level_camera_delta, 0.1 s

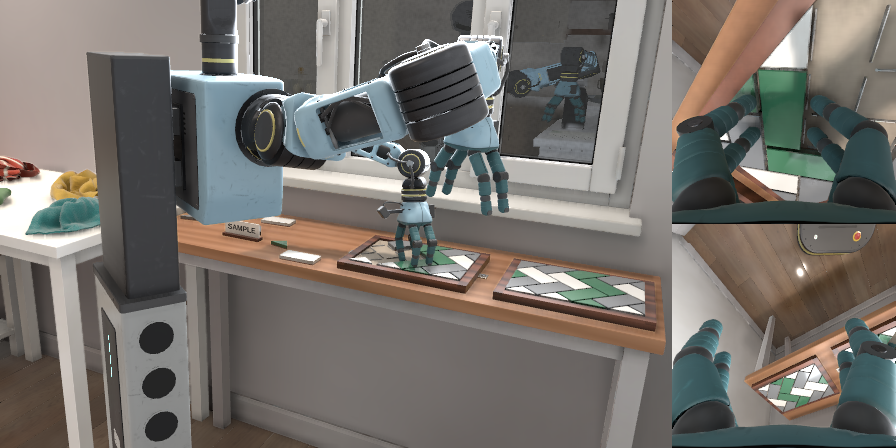R 220 231 968, 0 100 0, -53 0 85, 112, tips 19 -66 131, 19 66 131, -19 66 131, -19 -66 131. L 200 471 1337, 6 98 -17, -31 18 93, 50, tips 19 32 131, 19 -34 131, -19 -33 131, -19 33 131. Base. Camera 506, 1 28 96, 100 -3 0

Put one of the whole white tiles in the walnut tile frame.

R500500500t500500500i500500500m500500500r500500500 L500497500500500500501t500501500i500500500m500500500r500500500 B500500500
